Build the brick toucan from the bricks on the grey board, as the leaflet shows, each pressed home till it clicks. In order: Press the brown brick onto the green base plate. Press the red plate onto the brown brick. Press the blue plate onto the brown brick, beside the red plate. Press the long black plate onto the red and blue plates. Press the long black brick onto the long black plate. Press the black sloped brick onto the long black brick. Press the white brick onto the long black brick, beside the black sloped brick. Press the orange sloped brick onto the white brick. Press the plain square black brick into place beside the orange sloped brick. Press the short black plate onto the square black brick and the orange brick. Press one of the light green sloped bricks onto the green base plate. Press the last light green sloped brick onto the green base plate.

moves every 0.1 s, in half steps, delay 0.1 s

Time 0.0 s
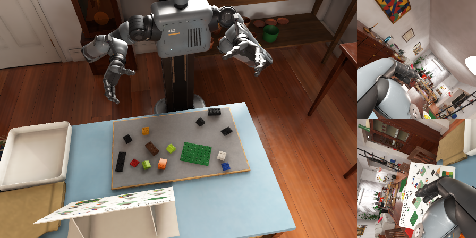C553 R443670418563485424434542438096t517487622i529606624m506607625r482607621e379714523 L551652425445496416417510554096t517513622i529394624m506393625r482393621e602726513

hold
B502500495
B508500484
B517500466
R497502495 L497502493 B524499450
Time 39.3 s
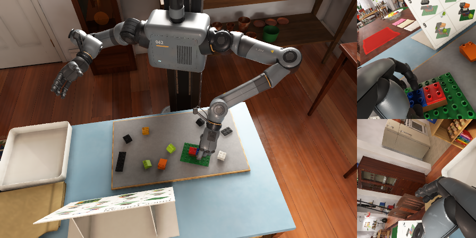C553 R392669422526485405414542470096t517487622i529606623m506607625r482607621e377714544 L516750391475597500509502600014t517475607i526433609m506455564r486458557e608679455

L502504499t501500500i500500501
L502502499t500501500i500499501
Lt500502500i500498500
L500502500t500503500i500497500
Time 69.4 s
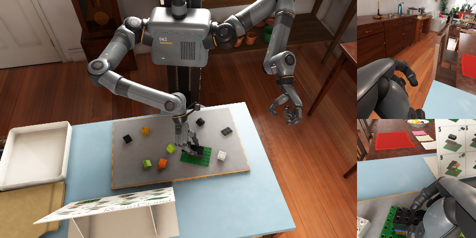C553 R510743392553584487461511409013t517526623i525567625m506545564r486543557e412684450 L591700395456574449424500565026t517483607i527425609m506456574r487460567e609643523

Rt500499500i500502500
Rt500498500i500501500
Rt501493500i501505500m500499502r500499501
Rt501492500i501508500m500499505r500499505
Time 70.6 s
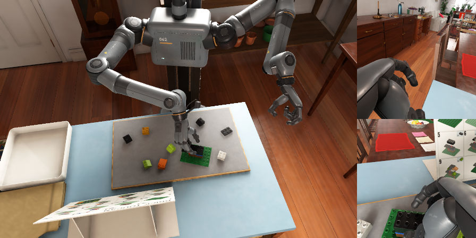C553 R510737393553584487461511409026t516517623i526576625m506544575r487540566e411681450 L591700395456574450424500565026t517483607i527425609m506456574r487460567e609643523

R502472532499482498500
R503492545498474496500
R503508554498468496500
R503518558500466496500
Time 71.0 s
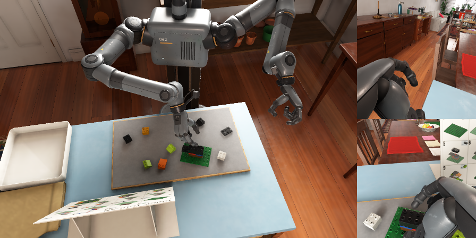C553 R511731399555583494474510404026t516517623i526576625m506544575r487540567e406678453 L591700395456574450424500565026t517483607i527425609m506456574r487460567e609643523

R504522560500464496500
R505522562500464496500
R505522562500464496500
R506522561502464495500
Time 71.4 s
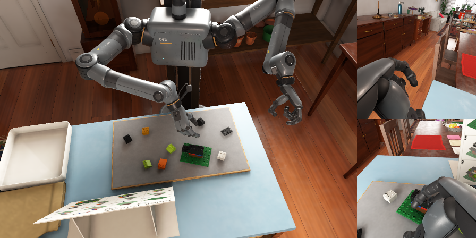C553 R512735413557581508500510401026t516517623i526576625m506544575r487540567e399681457 L591699395456574450424500566026t517483607i527425609m506456574r487460567e609643523

R505522559502464495500
R505520559500464496500
R504520556501466497500
R506518550503470496500
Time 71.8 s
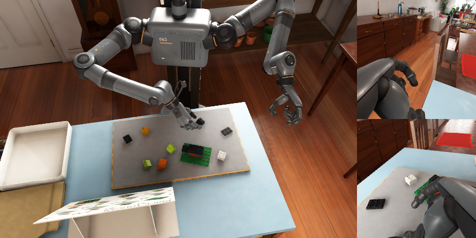C553 R513739426556579524526510404026t516517623i526576625m506544575r487540567e395683461 L591699395456574450424500565026t517483607i527425609m506456574r487460567e609643523

R504514538503476496500
R502510528501484497500
R500506515502490499500
R501502506
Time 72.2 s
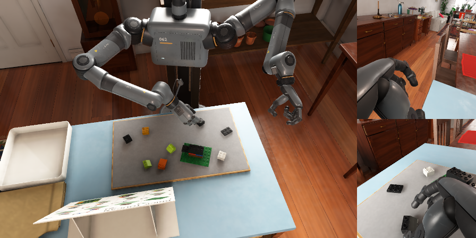C553 R514742436552578534543510410026t516517623i526576625m506544575r487540567e393685462 L591700395456574450424500565026t517483607i527425609m506456574r487460567e609643523

R501500502500500500500
hold
hold
hold
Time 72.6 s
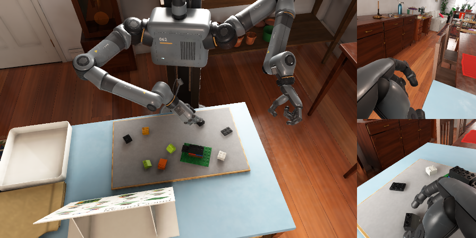C553 R514743437552578536545511411026t516517623i526576625m506544575r487540567e393686462 L591700395456574450424500565026t517483607i527425609m506456574r487460567e609643523

R505508497500498500500
R513518494500494500500
R519530493500492500500
R521536493500494500500t501502500i500497500
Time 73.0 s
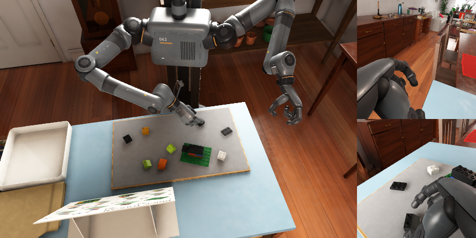C553 R516745436551578537547511412026t516517623i526576625m506544575r487540567e395687461 L591699395456574449424500565026t517483607i527425609m506456574r487460567e609643523

R515534495500496500500t500505500i499495500
R508528498
R502520499t500504500i500495500
R500512500t500503500i499495500
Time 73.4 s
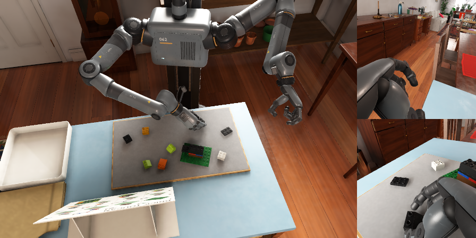C553 R518752435550578538549511414020t516521623i526571625m506544575r487540567e398692459 L591700395456574450424500565026t517483607i527425609m506456574r487460567e609643523

Rt500503500i499495500
R500502500t500503500i499495500
Rt501501500i500497499
Rt501508498i499491497m500500498r500500498
Rt502516496i499485495m500500497r500500497
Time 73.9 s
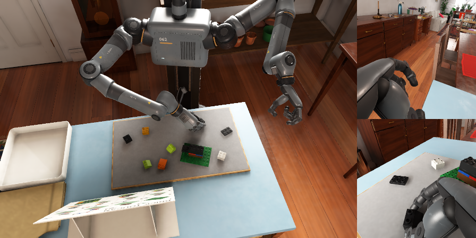C553 R518753435550578538549511414016t517523624i525567625m506544575r487540567e399693459 L591699395456574450424500565026t517483607i527425609m506456574r487460567e609643523

Rt501518496i498484495
Ri499483495m500500497r500500497
Rt502517496m500500497r500500497
Rm500500497
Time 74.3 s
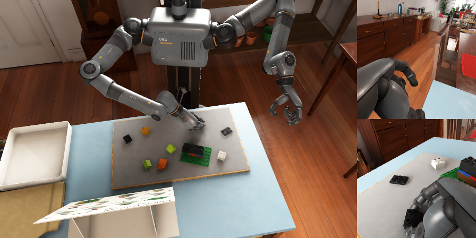C553 R518753435550578538549511414014t516524623i525566625m506544572r487540563e399693459 L591699395456574450424500565026t517483607i527425609m506456574r487460567e609643523

R499494498m500500497r500500497
R498484496500502500500
R497468488500508500500m500500497r500501497
R493454479500514500500
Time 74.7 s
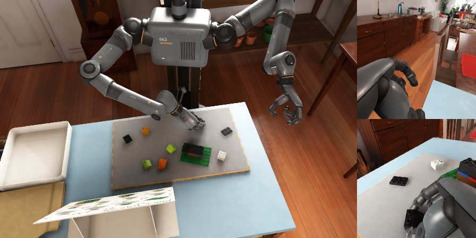C553 R518751434550578538549511413014t515524623i525566625m506544568r487540560e398692459 L591700395456574450424500565026t517483607i527425609m506456574r487460567e609643523

R489440467500522500500t504517496m500500497r500501498
R486436456500528500500
R485442445501534497500
R484458441501536497500m500501499r500501499
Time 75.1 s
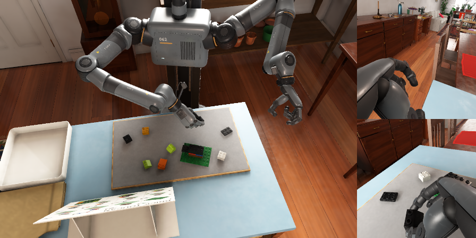C553 R516740427555578530535511407014t515524623i525566625m506544565r487541557e397685459 L591699395456574450424500565026t517483607i527425609m506456574r487460567e609643523

R481476440500538500500
R482488442500538500500
R484496441500538500500
R486500441500538500500
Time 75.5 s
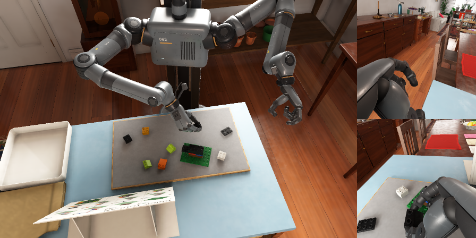C553 R513734414562577514508511401014t515524623i525566625m506545564r486542557e397681459 L591699395456574450424500565026t517483607i527425609m506456574r487460567e609643523

R484502441499538498500
R485504443499536498500
R486504447500534500500
R488504455500530500500t505517496
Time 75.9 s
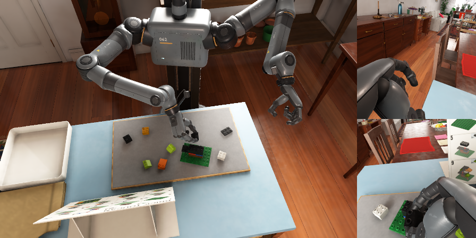C553 R509734401564577496481511402014t515524623i525566625m506545564r486542556e400683457 L591699395456574450424500565026t517483607i527425609m506456574r487460567e609643523

R492504468500520500500
R494502483500512500500
R497500493498506501500
hold
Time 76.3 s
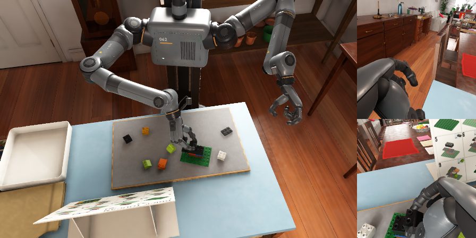C553 R507735393563577486465512407014t516524623i525566625m506545564r486542556e404684455 L591700395456574450424500565026t517483607i527425609m506456574r487460567e609643523

hold
R502508504502504504500
R502514504505508506500
R501514502
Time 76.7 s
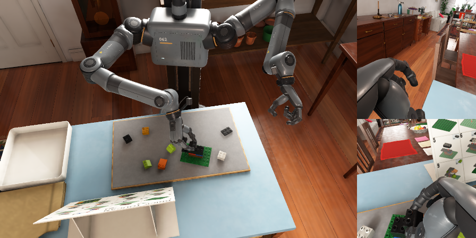C553 R507735393562577485463511408014t516524623i525566625m506545564r486542556e404684454 L591699395456574450424500565026t517483607i527425609m506456574r487460567e609643523

R500508500
R499506498
hold
R500502500
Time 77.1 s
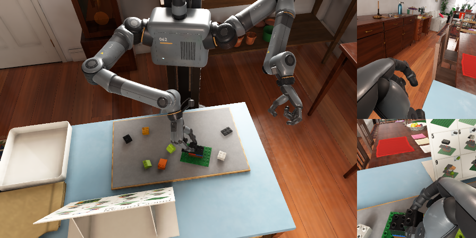C553 R507738393560579485461512409014t516524623i525566625m506545564r486542556e406684453 L591700395456574450424500565026t517483607i527425609m506456574r487460567e609643523

R500502500
R499502498
R499504498
hold
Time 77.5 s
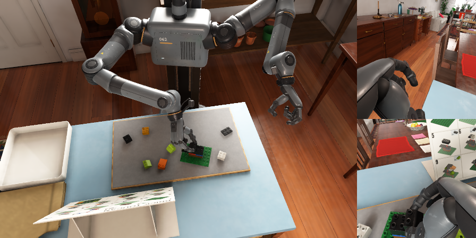C553 R507738393560579485461512409014t516524623i525566625m506545564r486542556e406684453 L591699395456574449424500565026t517483607i527425609m506456574r487460567e609643523

hold
R500506500t504521494i498480492
R499512498t506532489i498470486
R499518498t506534487i498468484
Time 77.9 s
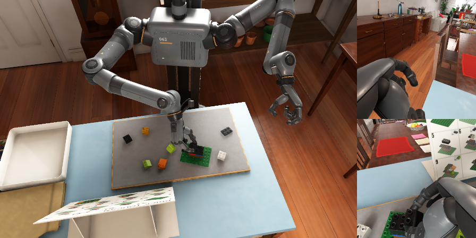C553 R507738392560579484461512409014t516524623i525565624m506545564r486542556e406685453 L591699395456574449424500565026t517483607i527425609m506456574r487460567e609643523

R500522500t506536486i497467484
R500524500
R499528498
R499528498t504535487
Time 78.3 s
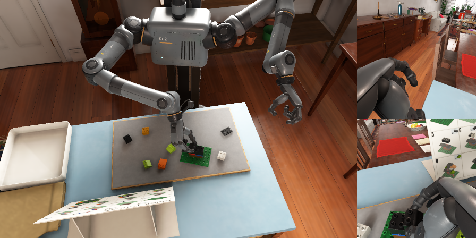C553 R507739393561578484461511408013t517525623i525565624m506545564r486542556e406685453 L591699396456574449424500565026t517483607i527425609m506456574r487460567e609643523

hold
R501528497
hold
R499526498t503527491i498474489
R499514498t501509498i499491497
R499504498t500499500i500501500
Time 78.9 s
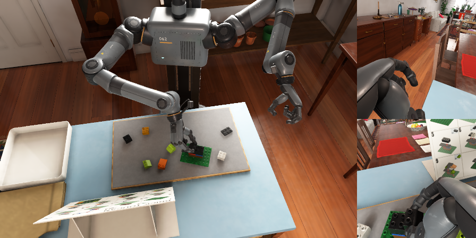C553 R507739393561578484461511408014t517525623i525565624m506545564r486542556e406686454 L591699396456574449424500565026t517483607i527425609m506456574r487460567e609643523

R502502499t500499500i500501500
Rt500499500i500502500
Rt500499500i500502500
R500498500t501496500i501506500m500500502r500499502
Rt501493500i501508500m500499505r500499505
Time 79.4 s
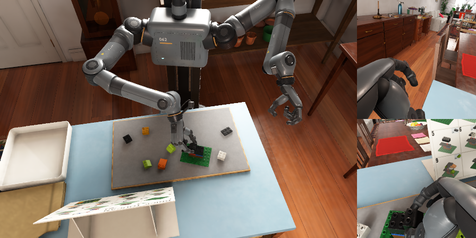C553 R507739392560579485461512409018t516522623i525568624m506545564r486542556e406685453 L591699395456574450424500565026t517483607i527425609m506456574r487460567e609643523

Rt501495500m500500506r500499505
Rt500498500m500500506r500499506
Rm500500506r500499505 Li500499501
Rr500499504 Lt500503506i500495508
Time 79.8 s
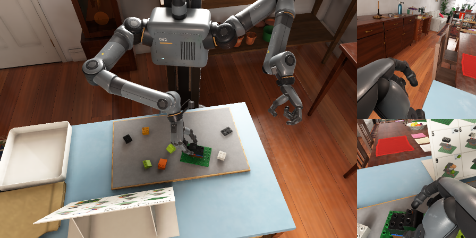C553 R507739392560579485461512409027t517516623i526575624m506544570r487541562e406685453 L591699395456574450424500565026t517483607i527425609m506456574r487460567e609643523

Rm500500503r500500503 Lt500512513i501484514
Lt500524514i502476513
Rm500500501 Lt500525509i502480507
hold
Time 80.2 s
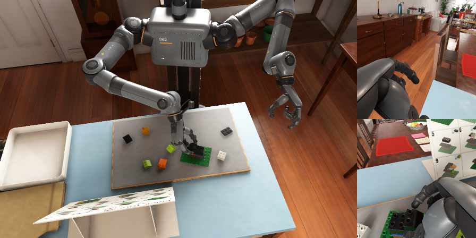C553 R507739392560579485461512409027t517516623i526576624m506544574r487540567e406685453 L591699395456574450424500565046t517495620i528408623m506456574r487460567e609643523

Li500495499
Lt500503499
hold
hold
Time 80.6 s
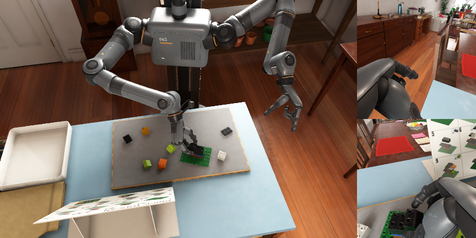C553 R507739392560579485461512409027t517516623i526576624m506544575r487540567e406685453 L591699395456574450424500565068t517511622i529397624m506456574r487460567e609643523

R498494501 L496504500500504500500t500489502i500505501
R495488503 L488510499500508500500t500483502i499510501
R480480505500502500500e484480508 L479520497503516501500t500484501i499510500
R462478509498506501500 L471528496503522501500t500489500i499507499
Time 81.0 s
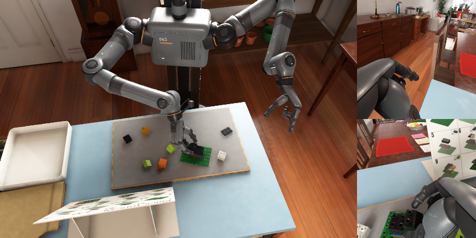C553 R507738393560579485461512409027t517516623i526576624m506544575r487540567e406684454 L590700395455574451426500568057t517504624i528403626m506456574r487460567e609644522

R441478514498510501500 L464534493503528501500t500490500i500507499
R422480521497512499500 L459538493502532499500i499510500
R405482524497514499500 L456540492504534498500t500493500i499511500
R397486526496516500500 L455542492504534500500t500497500i499511500
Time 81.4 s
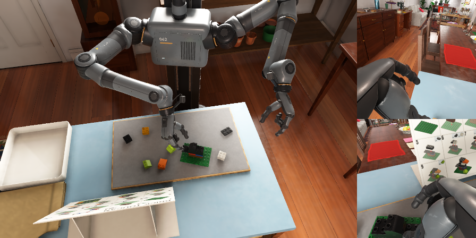C553 R495733395559578480455510411027t517516623i526576624m506544575r487540567e396680459 L583708394446575462441498581038t517490624i527414625m506456574r487460567e611644517

R397486526496516500500 L454542491504534500500i500504500
R397486526498516501500 L456542490504534498500i500503500
R397486526498516501500 L456542492504534498500t500499500
R398488528496516502500 L456540492504534498500t500497500i500502500
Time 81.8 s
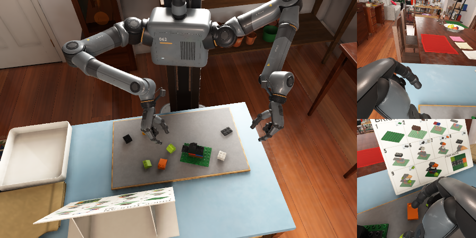C553 R473730401556578470445508417027t517516623i526576624m506544575r487540567e382675475 L572717392438576480464495593030t517487624i526423625m506456574r487460567e612645507

R400486527496516502500 L455540492504534498500t500499500i500503500
R399486525496516502500 L455542492504534498500t500494499i499507499m500500499r500500499
R397486526497516499500 L455542492504534498500t500498500i500501500m500500501r500500501
R398488528497516499500 L453542493504536498500i500498500r500500501
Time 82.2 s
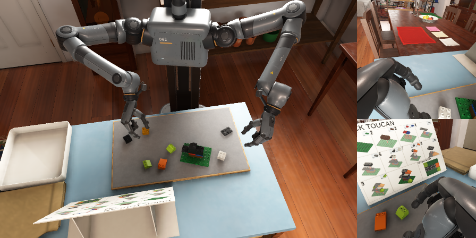C553 R451727406551577462435505424027t517516623i526576624m506544575r487540567e373669494 L563726391436577498488493599026t517484624i526427625m506456574r487460566e617655497

R397486526496516502500 L453542493503536496500m500500501r500500501
R397486526496516502500 L455540492501534497500
R397486526496516502500 L459536493501530497500
R397486526496516502500 L465532492502526499500
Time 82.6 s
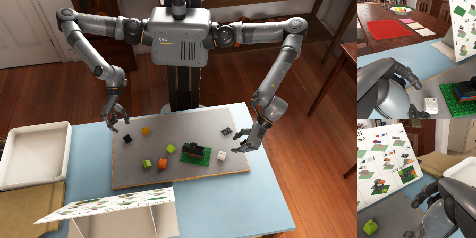C553 R428724412546576454426503433027t517516623i526576624m506544575r487540567e370661515 L552735390439577516514491599026t517483624i526425625m506456575r487460567e618666486

R398488528498516501500 L475522494502518499500
R402488526498516501500e521476570 L486514498501510497500
R410488524496514502500 L494506501
R422488521496512502500 L498502501
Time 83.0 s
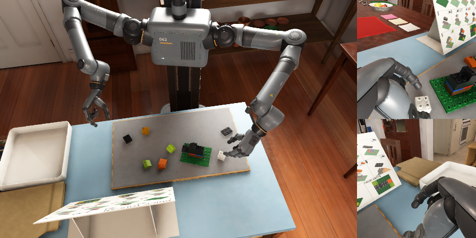C553 R406721417539575447419502442027t517516623i526576624m506544575r487540567e375653532 L547740390442577526528489595026t517483624i526425625m506456575r487460567e617674479

R445492515498508501500 L500500500500500500500
R464494508500506500500
R484498503
R496500500
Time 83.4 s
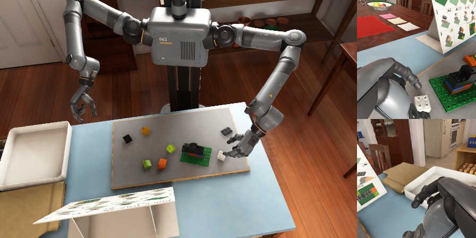C553 R394719420535574443415500447027t517516623i526576624m506544575r487540567e378651540 L546741390443578526528489595026t517483624i526425625m506456575r487460567e617674478

hold
hold
L495508498
L489520496
L484532494
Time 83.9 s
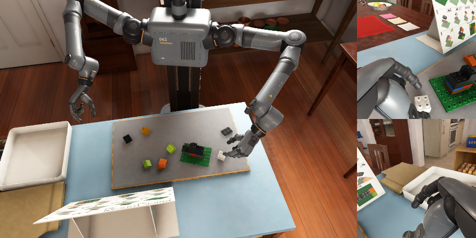C553 R393719420535574443415500448027t517516623i526576624m506544575r487540567e378651540 L546741390443578526528489595026t517483624i526425625m506456575r487460567e617675478

L484538494500498500500t500496500i500503500
L489536494t500494500i500506500
L495532498t500494500
L497522499t500495500i500506500
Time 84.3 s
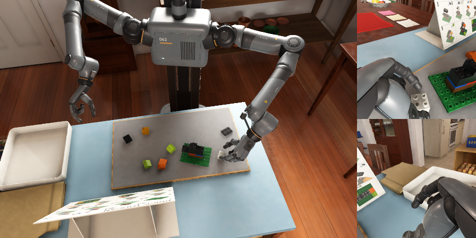C553 R393719420535574443415500448027t517516623i526576624m506544575r487540567e378651540 L543749388442578526528489595022t517480624i526427625m506456575r487460567e616679475

L500512500t500495500i500506500
Lt500495500i500506500
Lt500496499i500504499r500500499
L500502500t500489497i499511496m500500497r500500497
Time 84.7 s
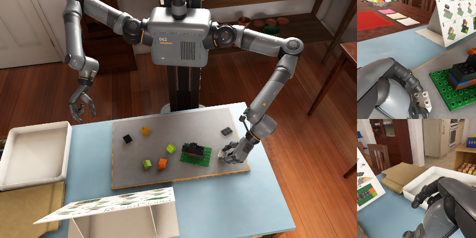C553 R393719420535574443415500448027t517516623i526576624m506544575r487540567e378651540 L543751388442578525528489596015t517476624i525432626m506456575r487460567e616681474

R500500500 Lt501483495i499517494
Lt501481495i498518494m500500497r500500497
Lt502481495i499518494m500500497r500500497
Lm500500497r500500497
Lm500500497r500500497
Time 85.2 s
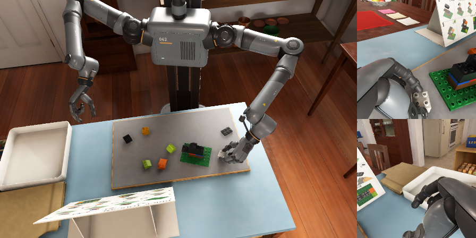C553 R393719420535574443415500448027t517516623i526576624m506544575r487540567e378651540 L543752388442578526528489596013t516475623i525434625m506456571r487460563e616681474

Lm500500497r500500497
L500492500
L500482500m500500497r500499497
L500464500
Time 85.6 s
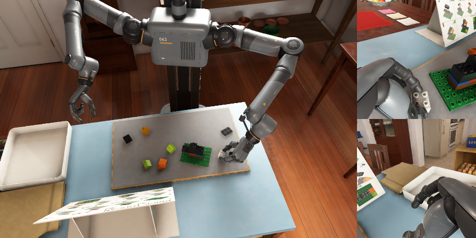C553 R393719420535574443415500448027t517516623i526576624m506544575r487540567e378651540 L543751388442578526528489596013t515475623i525434625m506456568r487460559e616681475

L496450502500498500500t505482495m500500497
L484442503500496500500r500499499
L467444504500492500500
L448454507500486500500
